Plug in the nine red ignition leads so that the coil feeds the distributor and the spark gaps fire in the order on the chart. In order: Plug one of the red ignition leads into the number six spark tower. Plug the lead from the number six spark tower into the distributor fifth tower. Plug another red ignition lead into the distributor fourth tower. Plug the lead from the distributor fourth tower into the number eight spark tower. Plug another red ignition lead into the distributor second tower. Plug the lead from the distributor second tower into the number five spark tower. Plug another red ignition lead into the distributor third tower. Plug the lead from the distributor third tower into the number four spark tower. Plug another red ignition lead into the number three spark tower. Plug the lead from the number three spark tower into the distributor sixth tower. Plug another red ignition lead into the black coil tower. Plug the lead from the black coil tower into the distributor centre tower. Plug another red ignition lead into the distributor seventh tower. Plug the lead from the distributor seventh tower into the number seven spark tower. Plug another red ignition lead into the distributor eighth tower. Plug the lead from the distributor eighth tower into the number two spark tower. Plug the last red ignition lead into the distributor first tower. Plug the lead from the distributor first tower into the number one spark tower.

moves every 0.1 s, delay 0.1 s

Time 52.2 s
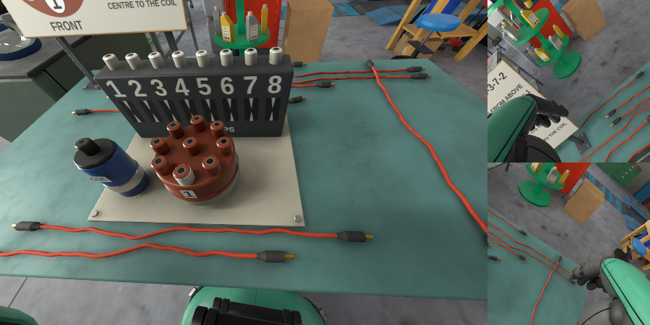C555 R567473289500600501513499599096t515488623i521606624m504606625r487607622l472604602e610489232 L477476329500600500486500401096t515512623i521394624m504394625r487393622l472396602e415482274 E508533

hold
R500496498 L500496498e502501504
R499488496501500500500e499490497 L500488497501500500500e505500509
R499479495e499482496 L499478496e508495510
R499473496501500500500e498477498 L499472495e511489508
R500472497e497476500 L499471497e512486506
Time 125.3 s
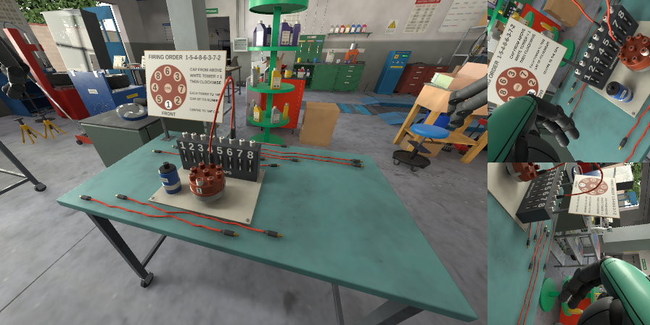C534 R594524314529578556418491556024t515527624i524566626m506566626r490541565l478539559e620561244 L404514318474596514446497416024t515473624i524434625m506434625r490460566l478461559e375530246 E500522

hold
hold
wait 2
B501495498
B503486494
B505475490
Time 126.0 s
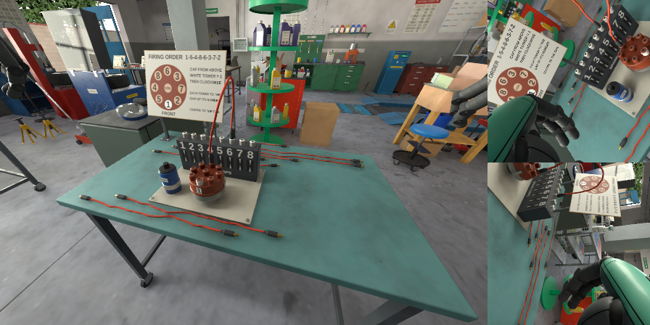C534 R595523314530578555418492557024t515527624i524566626m506566626r490541565l478539559e621560244 L404514318474596514446497416024t515473624i524434625m506434625r490460566l478461559e376530246 E500522

B506465486
B508457482
B509449479
B510443477
B511437475
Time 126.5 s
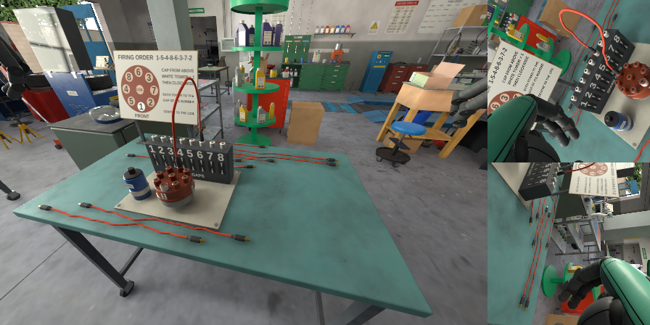C534 R595523314530578555418492557024t515527624i524566626m506566626r490541565l478539559e621560244 L404514318474596514446497416024t515473624i524434625m506434625r490460566l478461559e376530246 E500522

B512434473
B512431472
B512432472
B511433473
B511436474
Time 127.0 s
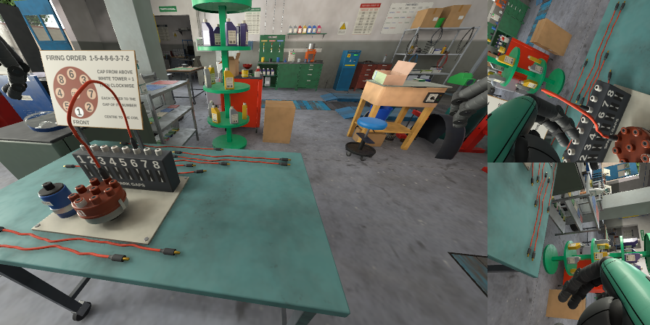C534 R595524314530578555418492557024t515527624i524566626m506566626r490541565l478539559e620560244 L404514318474596513446497416024t515473624i524434625m506434625r490460566l478461559e375529246 E500522

B510441476
B509447478
B508455481
B507464485
B505473489
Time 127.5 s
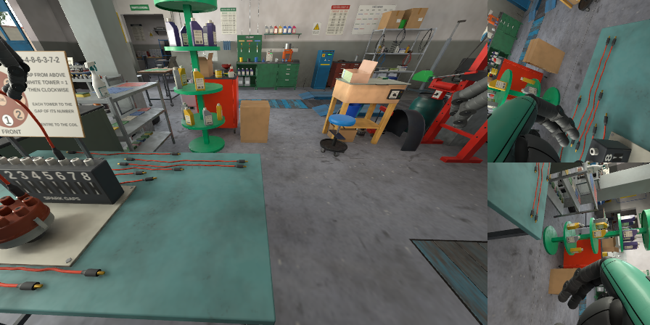C534 R595524314530578555418491557024t515527624i524566626m506566626r490541565l478539559e619560244 L404513318474596513446497416024t515473624i524434625m506434625r490460566l478461559e374529246 E500522

B503483493
hold
hold
hold
hold
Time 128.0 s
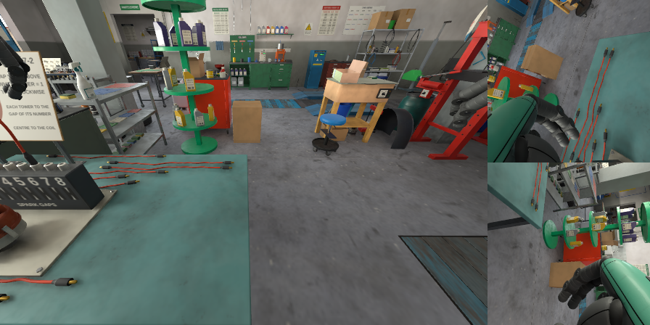C534 R595524314530578555418491557024t515527624i524566626m506566626r490541565l478539559e620560244 L404513318474596513446497416024t515473624i524434625m506434625r490460566l478461559e375529246 E500522

hold
hold
hold
hold
E502500
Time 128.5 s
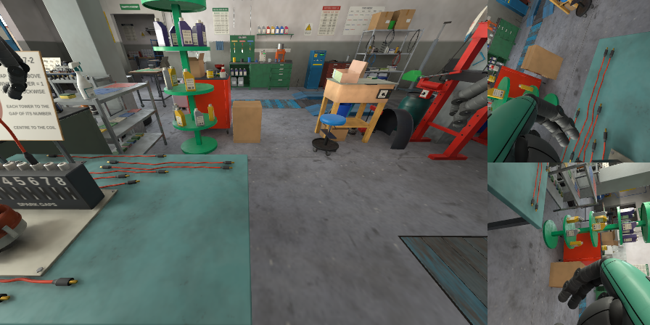C534 R595524314530578555418492557024t515527624i524566626m506566626r490541565l478539559e620560244 L404514318474596514446497416024t515473624i524434625m506434625r490460566l478461559e375529246 E500522

E519500
E549500
E585500
E615500
E632500
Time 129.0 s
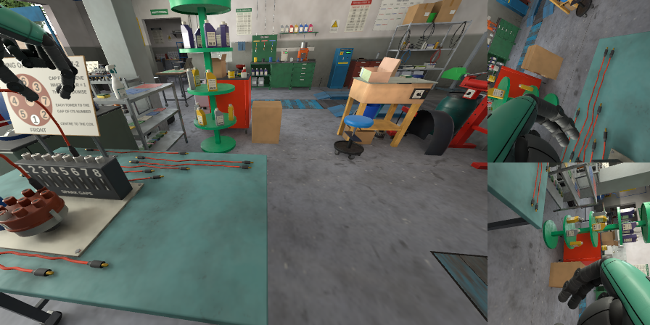C534 R607524298538578550428492569024t515527624i524566626m506566626r490541565l478539559e621560225 L419514332476596517433497426024t515473624i524434625m506434625r490460566l478461559e380530265 E509522

E633500
E618500
E588500
E552500
hold
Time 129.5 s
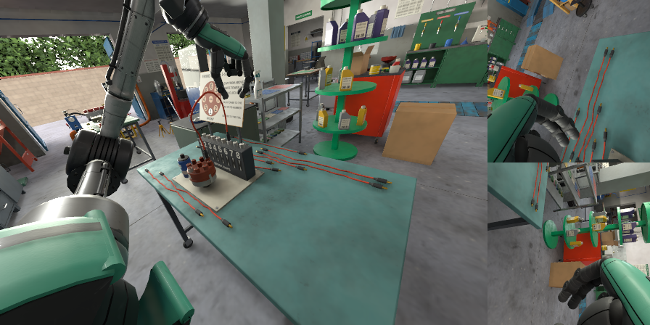C530 R628525220560578517483492598024t515527624i524566626m506566626r490541565l478539559e596561152 L497515359491596528402497480024t515473624i524434625m506434625r490460566l478461559e426531328 E546522

hold
hold
hold
hold
hold
L500486500500500497500
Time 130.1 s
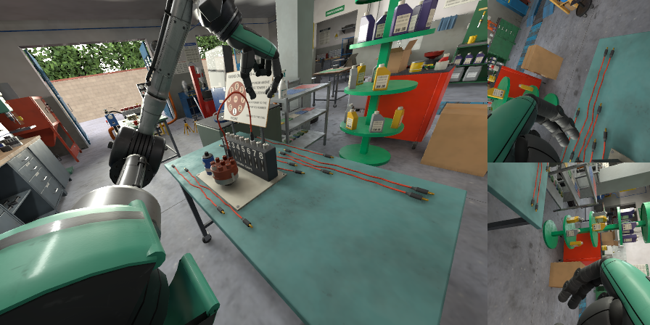C529 R627525209561578512491492599024t515527624i524566626m506566626r490541565l478539559e589562144 L508515359494596529401497488024t515473624i524434625m506434625r490460566l478461559e434531334 E551522

L503475503500499494500
L518484518496495492500
L533504534492492491500
L540525541490491492500
L539538540490491494500
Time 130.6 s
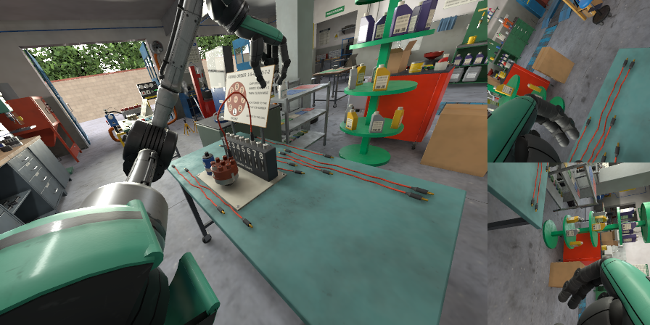C529 R627525209561578512491492599024t515527624i524566626m506566626r490541565l478539559e589562145 L518511368503598521402508480024t515473624i524434625m506434625r490460566l478461559e442530337 E551522

L536546536491491495500
L533549533492491496500e510513503
L531551531492491496500e509513502
L531553530492491496500
L530556527493491496500
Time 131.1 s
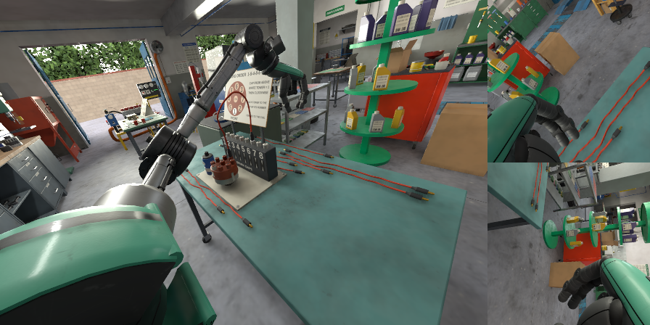C529 R627525209561578512491492599024t515527624i524566626m506566626r490541565l478539559e589562144 L535533383508600506407510465024t515473624i524434625m506434625r490460566l478461559e449536338 E551522

L528559525494491496500
L526559523494491496500
L525560521494491495500
L524562518495491495500
L522563514495490495500e513520498
